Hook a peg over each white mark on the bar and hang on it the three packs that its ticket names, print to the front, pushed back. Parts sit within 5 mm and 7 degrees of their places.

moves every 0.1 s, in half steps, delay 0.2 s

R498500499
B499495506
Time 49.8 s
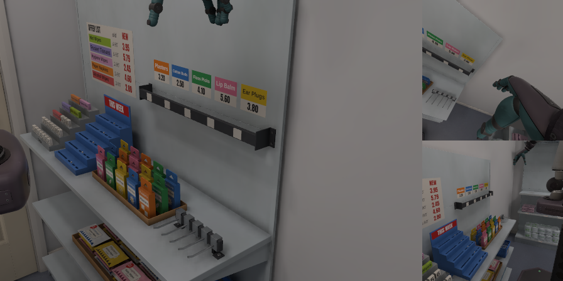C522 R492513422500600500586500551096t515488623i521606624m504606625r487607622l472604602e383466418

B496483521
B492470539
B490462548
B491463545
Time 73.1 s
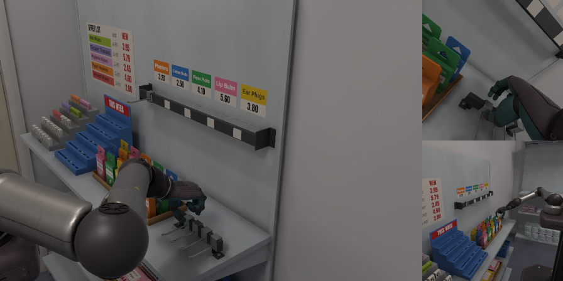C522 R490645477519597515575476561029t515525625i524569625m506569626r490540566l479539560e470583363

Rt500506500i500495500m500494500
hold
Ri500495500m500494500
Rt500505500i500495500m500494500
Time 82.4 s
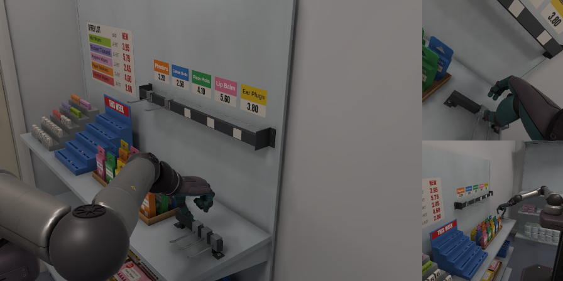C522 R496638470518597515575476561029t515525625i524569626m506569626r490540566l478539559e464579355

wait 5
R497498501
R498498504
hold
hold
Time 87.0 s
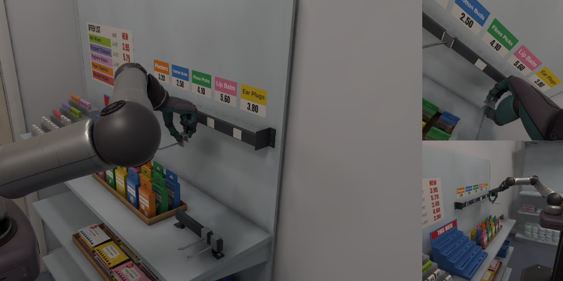C522 R485594504517598514576478562014t515530624i524559626m506559625r490542556l478542551e472551390

R505440590500500500500
R518464576
R521482557
R514492533
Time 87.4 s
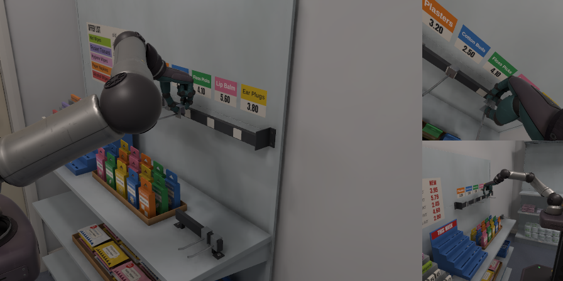C522 R483580519516598513576479562014t515530624i524559626m506559625r490542556l478542551e471545406

hold
hold
hold
hold
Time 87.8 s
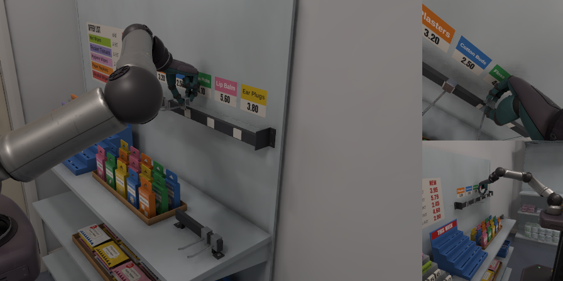C522 R485577527516598513576479562014t515530624i524559626m506559625r490542556l478542551e470544414

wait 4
R500498496
hold
Rm500496499r500501500
hold
hold
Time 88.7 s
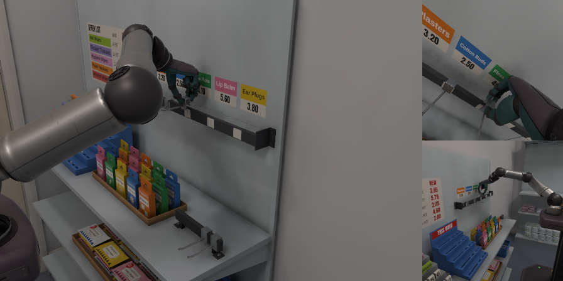C522 R486577527517598513576479562014t515530624i524559626m506559625r490542556l478542551e470544413

R505500503
R511502509
R516504513503498499500
R516504513e508516511
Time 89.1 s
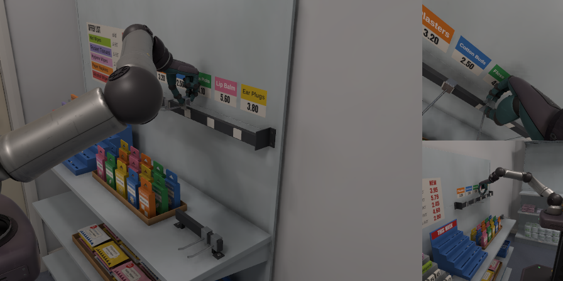C522 R486577527517598513575479562014t515530624i524559626m506560626r490543556l478542551e470544413

R511508509
R505514503
R500520500
R499526497
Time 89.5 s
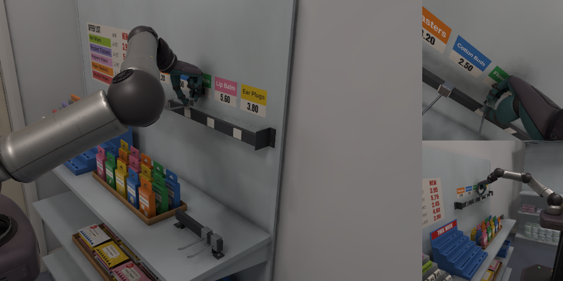C522 R488579529517598515575478562015t515529624i524559626m506559626r490543556l478542551e471546415

R499528497
R499528497501500498500t501509498i499496499m500498499
R500520496506500494500t500503500i500499500m500499500
R498510495511500488500t500499500i500501500m500501500
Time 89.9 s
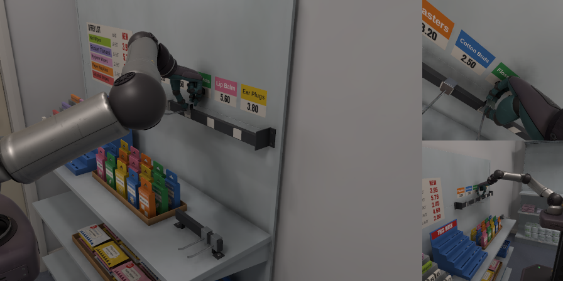C522 R488582530517598515575478563015t515529624i524559626m506559626r490543556l478542551e472548415

R497502494513500484500t500497500i500503500m500503500e503506481
R494500494512500486500t500496500i500505500m500505500
R495500497508500490500
Rt500497500
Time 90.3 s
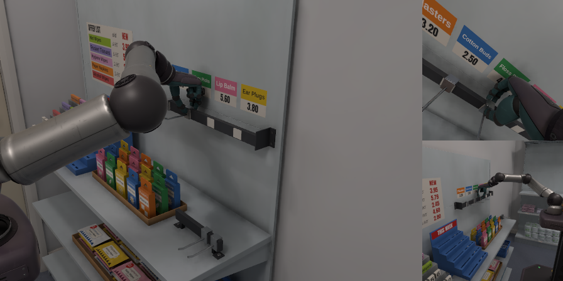C522 R488585529522596519573471561018t515527625i524560626m507560626r490543556l478542551e472548413

Rt500497500
Rt500497500
Rt500496500
R499500497
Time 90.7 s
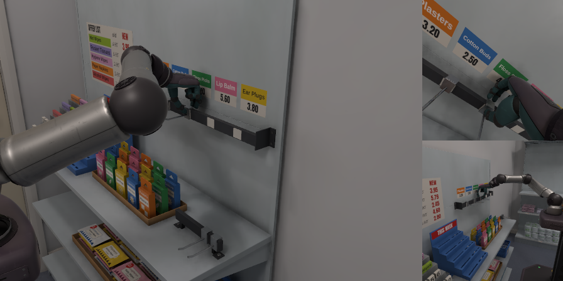C522 R488585529526594522572466560024t515525624i524564626m507564626r490543556l478542551e472549412

R498490495
R496472491
R491462470499500502500t500495501i500505500m500505500r500499502l500500503
R486468438494500506500t500501500r500498506l500499503
R482484404492502510500t500503500r500499504l501498506e493488421
R483500381490502510500r500499503l500499504e492496402
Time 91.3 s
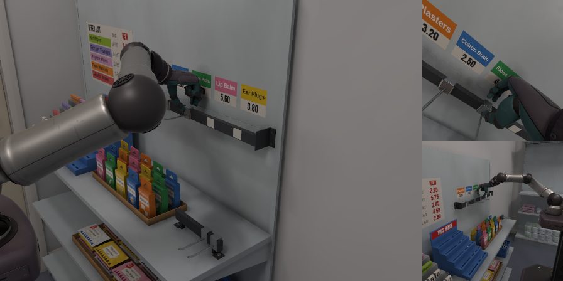C522 R488582528526594522572466560028t515522624i524565626m507565626r490543556l478542551e471547410

R491524376490502510500m500500499r500498504l500500503e494512394
R504556386l500500502e496528395
R517582398e499544402
R525598409498500504500r500500502e498554408
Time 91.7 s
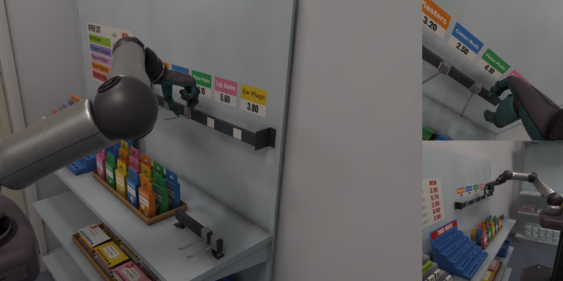C522 R485581510521596517574473561030t515524624i524569626m507569626r490540562l478540557e470545394

R528604415r500501501l501500501e496560411
R530608416r500501501e492564416
R530608416r500501501e487566420
R530608416l500499501e482568417
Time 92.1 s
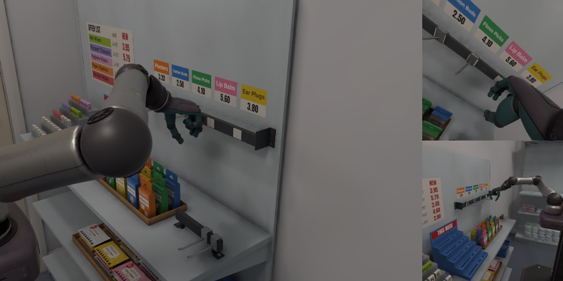C522 R489597493518597515575476561029t515525624i524569626m507569625r490539565l478540558e470554378

R529606418e476568418
R529606418e471568425
R530606421e468570430
R531604423e465568435
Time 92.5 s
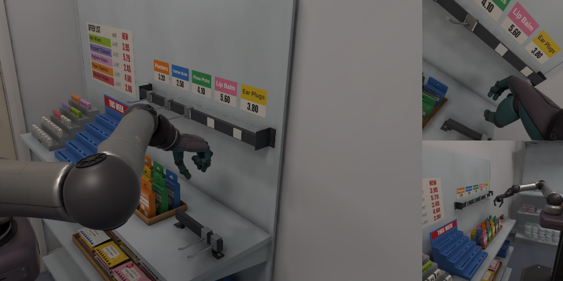C522 R494616479518597515575476561029t515525624i524569626m507569625r490540566l479539560e467566363

R527590435e468558446
R524570449e474546460
R517546468
hold
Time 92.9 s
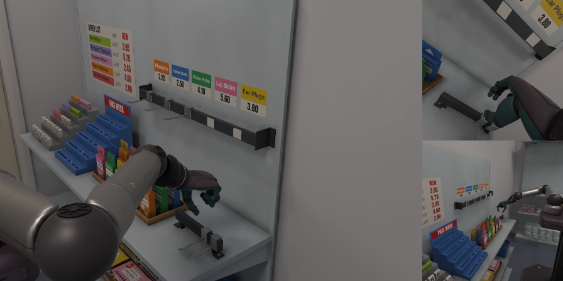C522 R500633466518597515575476561029t515525624i524569626m507569625r490540566l478539560e461577352

R503508495
hold
hold
hold
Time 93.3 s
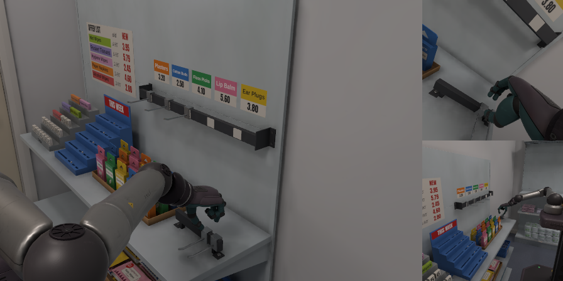C522 R502640462518597515575476561029t515525624i524569626m507569625r490540566l478539560e459581349

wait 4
R497498501
hold
hold
R498512504
R498526504499500497500
R496536503
R497534501
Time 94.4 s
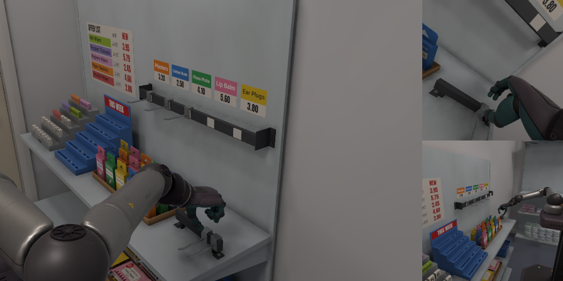C522 R502641462518597515575476561029t515525624i524569626m507569625r490540566l478539560e459581349

R497524501
hold
hold
Rt500505500i500493499m500496500
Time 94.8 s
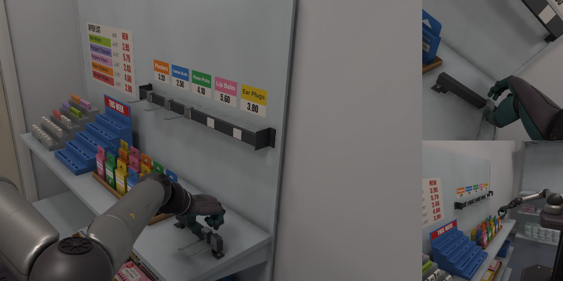C522 R502646462519597515575476562029t515525624i524569626m507569625r490540566l478539560e460586349

hold
Ri500493499m500496500
Rt500504500i500495500m500496500
Rt500499500m500496500
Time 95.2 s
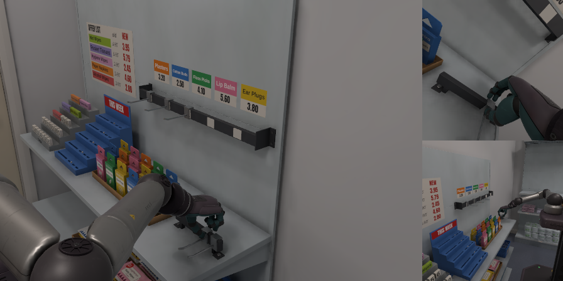C522 R502646462519597515575476562021t515528624i524563625m507565625r490540566l478539560e460587349

Ri500496500m500496500
Ri499501500m500495500
hold
Rm500498500
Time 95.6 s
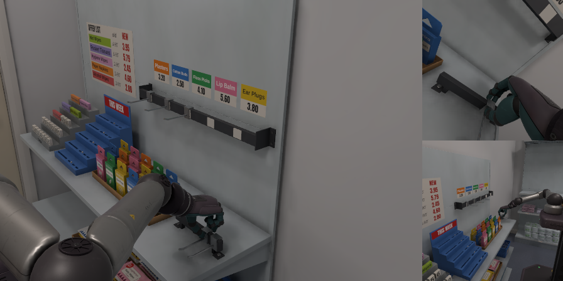C522 R502646462519597515575476561018t515527624i524560626m507561625r490540566l478539560e460587349

Rt500506499i500496499m500499499
Rt501510498i500494499m499497498r500500497l501501498
Rt501513497i499493498m499495497
R498496499r500500497l501500497
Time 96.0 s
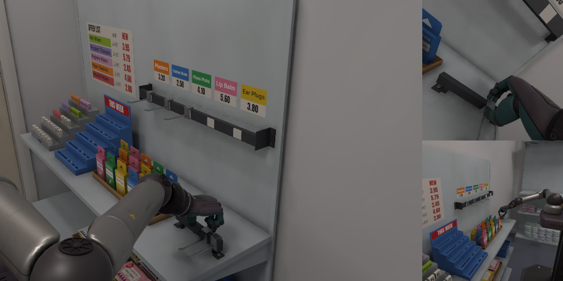C522 R502646462519597515575476562017t515528624i524560625m507560625r490540566l479539560e460587349

R498478499i499494498r500500497l500500497
R498454499m500495498r500500497
R498432504r500500497l500500498
R496416511r500500497l501501498
